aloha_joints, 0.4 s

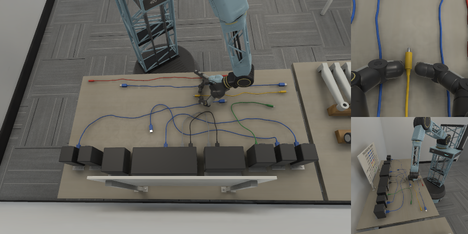R joints 3 64 14 99 133 -63 76, 583 -59 14, -41 -53 -74, -85 52 10, 15, tips 0 -20 157, 30 125 157, 0 18 160, -30 124 158. Torso joints 569. Base. Camera 992 -383 976, -36 14 -92, 53 85 -7
[0.047, 1.122, 0.237, 1.737, 2.314, -1.094, 1.328, 0.10, 0.000, -0.020, 0.157, 0.030, 0.125, 0.157, 0.000, 0.018, 0.160, -0.030, 0.124, 0.158, 0.569, 0.000, 0.000, 0.000]

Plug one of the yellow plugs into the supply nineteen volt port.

[0.044, 1.139, 0.233, 1.728, 2.307, -1.087, 1.333, 0.07, 0.000, -0.017, 0.157, 0.030, 0.125, 0.156, 0.000, 0.015, 0.160, -0.030, 0.124, 0.157, 0.569, 0.000, 0.000, 0.000]
